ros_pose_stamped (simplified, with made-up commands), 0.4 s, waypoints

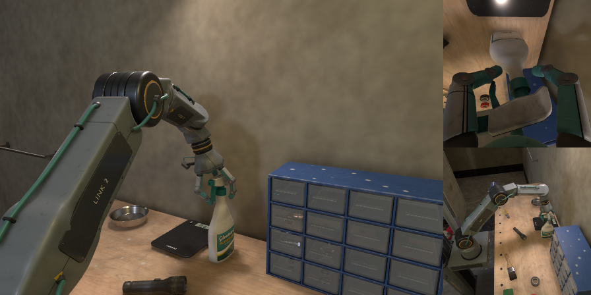R 690 110 1085, 20 -25 -95, 84 -46 30, 58, tips 0 -37 146, 32 18 146, -32 18 146. Camera -32 -344 1411, 83 52 -20, 53 -85 -1
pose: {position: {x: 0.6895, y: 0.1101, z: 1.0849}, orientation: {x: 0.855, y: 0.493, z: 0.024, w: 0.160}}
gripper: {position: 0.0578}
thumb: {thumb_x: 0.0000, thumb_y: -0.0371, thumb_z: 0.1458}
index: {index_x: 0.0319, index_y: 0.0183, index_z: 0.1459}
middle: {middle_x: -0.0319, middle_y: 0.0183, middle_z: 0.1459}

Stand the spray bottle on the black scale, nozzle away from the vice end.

pose: {position: {x: 0.6900, y: 0.1091, z: 1.0803}, orientation: {x: 0.855, y: 0.493, z: 0.025, w: 0.160}}
gripper: {position: 0.0527}
thumb: {thumb_x: 0.0000, thumb_y: -0.0340, thumb_z: 0.1465}
index: {index_x: 0.0292, index_y: 0.0168, index_z: 0.1470}
middle: {middle_x: -0.0292, middle_y: 0.0168, middle_z: 0.1470}
